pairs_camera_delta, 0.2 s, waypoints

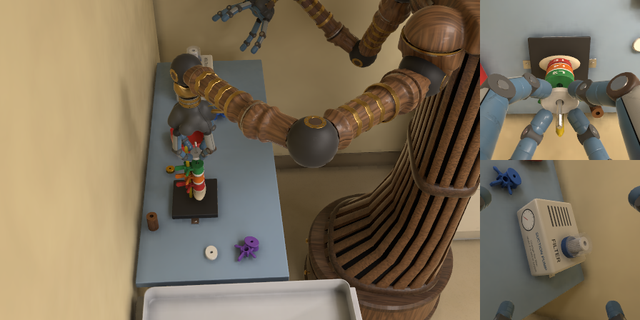R -19 -471 2066, -70 72 0, -65 -63 42, 195, tips 0 -110 179, 109 0 179, 0 109 179, -109 0 179. L -127 -27 1597, 3 71 71, 73 47 -50, 34, tips 0 27 178, 27 0 178, 0 -27 178, -26 1 178. Base. Camera 1328, 0 -71 -71

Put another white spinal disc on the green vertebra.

R: position x=+0 y=+0 z=+0 thumb thumb_x=+0 thumb_y=+0 thumb_z=+0 index index_x=+0 index_y=+0 index_z=+0 middle middle_x=+0 middle_y=+0 middle_z=+0 ring ring_x=+0 ring_y=+0 ring_z=+0 | L: position x=+0 y=+17 z=+17 rotation rx=+0.1 ry=-0.1 rz=+0.1 grip=-15 thumb thumb_x=+0 thumb_y=-6 thumb_z=-3 index index_x=-8 index_y=+1 index_z=-4 middle middle_x=+0 middle_y=+8 middle_z=-3 ring ring_x=+9 ring_y=+1 ring_z=-4 | base forward=+0 left=+0 turn_left=+0.0
